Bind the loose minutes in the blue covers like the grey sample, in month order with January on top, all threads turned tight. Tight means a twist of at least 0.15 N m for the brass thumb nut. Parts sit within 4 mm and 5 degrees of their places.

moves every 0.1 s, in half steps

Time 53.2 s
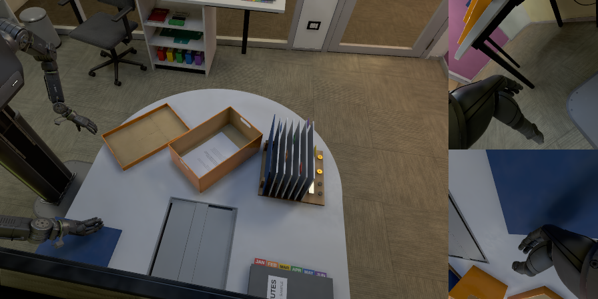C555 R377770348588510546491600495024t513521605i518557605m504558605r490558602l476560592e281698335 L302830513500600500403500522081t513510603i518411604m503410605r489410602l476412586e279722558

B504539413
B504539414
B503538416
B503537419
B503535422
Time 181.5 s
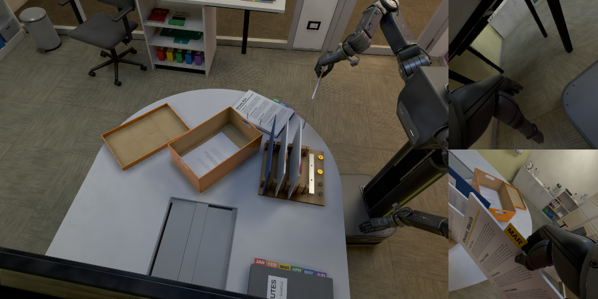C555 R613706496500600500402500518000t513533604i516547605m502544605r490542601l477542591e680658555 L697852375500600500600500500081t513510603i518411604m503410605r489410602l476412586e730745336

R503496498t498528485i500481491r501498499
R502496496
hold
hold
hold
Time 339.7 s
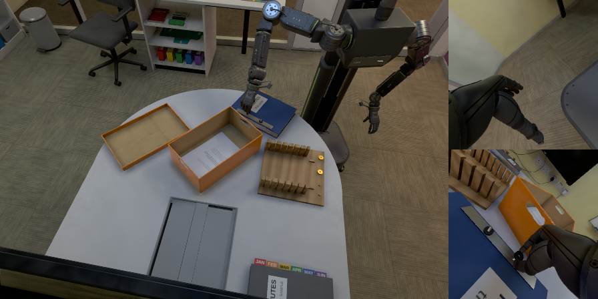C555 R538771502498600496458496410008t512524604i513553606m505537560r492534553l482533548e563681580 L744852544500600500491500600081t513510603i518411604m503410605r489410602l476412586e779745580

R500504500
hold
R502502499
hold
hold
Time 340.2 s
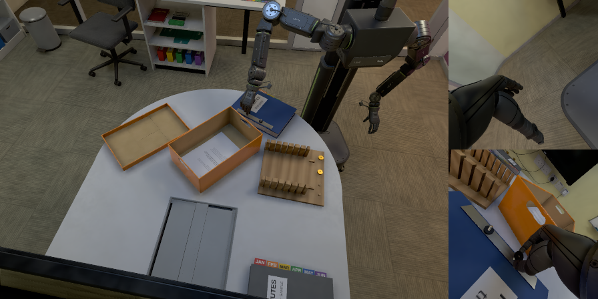C555 R538772502498600496458496410008t512524604i513553606m505537560r492534553l482533548e563682580 L744852544500600500491500600081t513510603i518411604m503410605r489410602l476412586e779745580

R502512499
R503524500
R502524499
hold
hold
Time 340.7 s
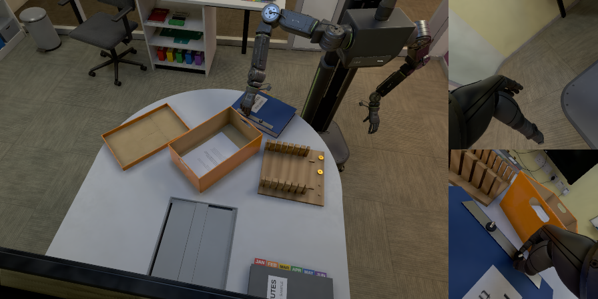C555 R538775502498600496458496410008t512524604i513553606m505537560r492534553l482533548e563685580 L744852544500600500491500600081t513510603i518411604m503410605r489410602l476412586e779745580

hold
hold
Rt501502500i501497499
Rt500501500i500499500
Rt500499500i500501500
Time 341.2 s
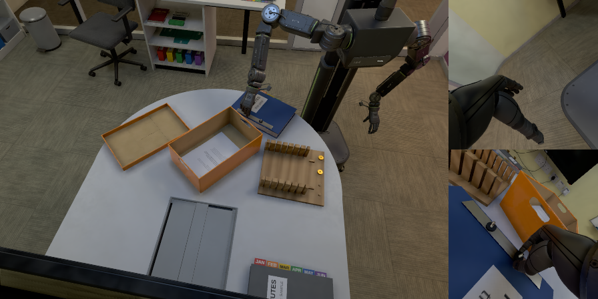C555 R538775502498600496458496410009t512523605i513554606m505537560r492534553l482533548e563685580 L744852544500600500491500600081t513510603i518411604m503410605r489410602l476412586e779745580

Ri499502500
Rt500498500i500502500
Rt500497500i500503500
Rt500494500i500507500
Rt501494500i500508500m500500502r500500501l500500501
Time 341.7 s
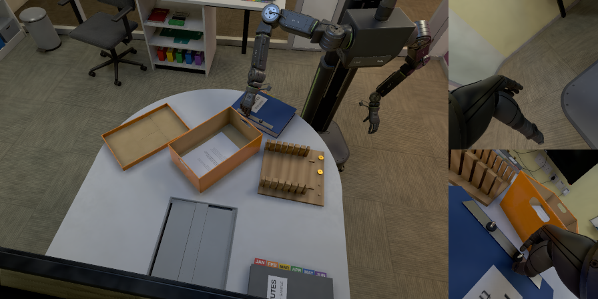C555 R538775502498600496458496410017t512519605i513559606m505537560r492534553l482533548e563685580 L744852544500600500491500600081t513510603i518411604m503410605r489410602l476412586e779745580

Rt501497500i500505500r500500502
Rt500499500
Rm500500501l501500501
Ri500500499r500500501
R503494500
R503474498500498500500
R506448495500494500500
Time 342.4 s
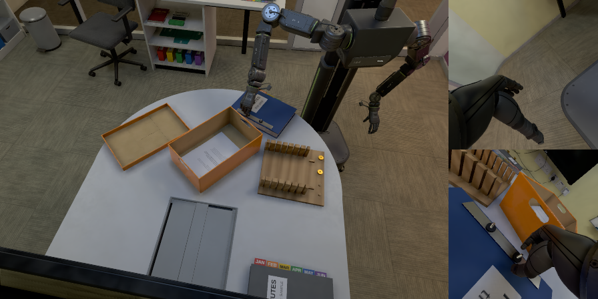C555 R538774502498600496458496409020t512516605i513562605m505537562r492534555l482533550e563684580 L744852544500600500491500600081t513510603i518411604m503410605r489410602l476412586e779745580

R517428479503482500500
R533420462504470499500
R557428436504460499500
R576438416504458499500
R591452402504462499500
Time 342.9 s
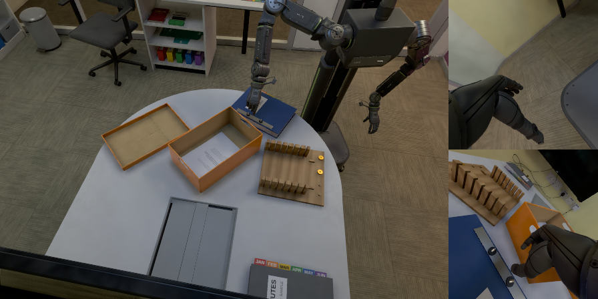C555 R546760493499600499478498403020t512516605i513563605m505537562r492534555l482533550e562666569 L744852544500600500491500600081t513510603i518411604m503410605r489410602l476412586e779745580

R599464399503466498500
R602472396503472498500
R602478396502474499500
R603484395502478499500
R603488395502480499500
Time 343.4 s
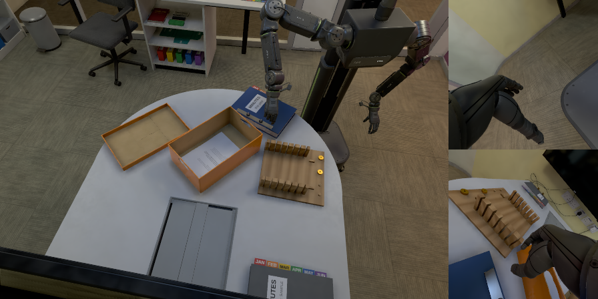C555 R566755473499600501496501400020t512516605i513563605m505537562r492534555l482533550e558665555 L744852544500600500491500600081t513510603i518411604m503410605r489410602l476412586e779745580

R603494395500482500500
R602496396500484500500
R602500393500486500500
R601502395500488500500
R603508395500488500500
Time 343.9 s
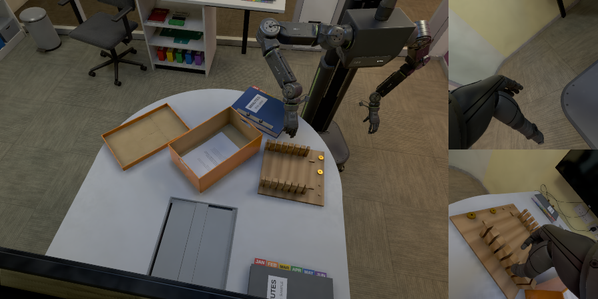C555 R585755452499600502506502400020t512516605i513563605m505537562r492534555l482533550e554680539 L744852544500600500491500600081t513510603i518411604m503410605r489410602l476412586e779745580

R602510396500488500500
R605516397497490500500
R603520398497492500500
R603528401497492500500e548586385
R601534402e559580386
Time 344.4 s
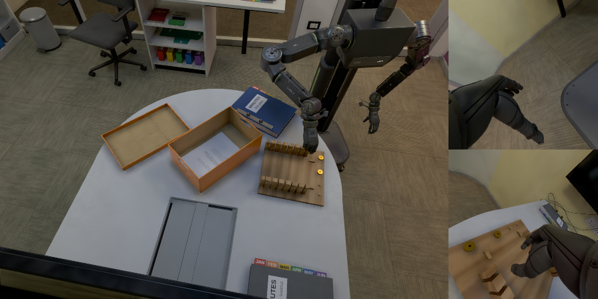C555 R605759432500600502512502401020t512516605i513563605m505537562r492534555l482533550e558700517 L744852544500600500491500600081t513510603i518411604m503410605r489410602l476412586e779745580

R596548408
R588560417496498501500
R568566437
R547562459
R524544479
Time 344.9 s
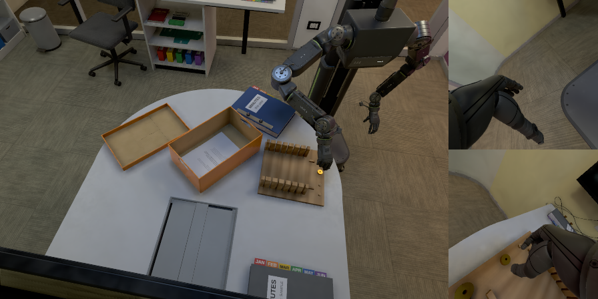C555 R619770418500600501514501401020t512516605i513563605m505537562r492534555l482533550e570713501 L744852544500600500491500600081t513510603i518411604m503410605r489410602l476412586e779745580

hold
hold
R501502502
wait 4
R498498504
hold
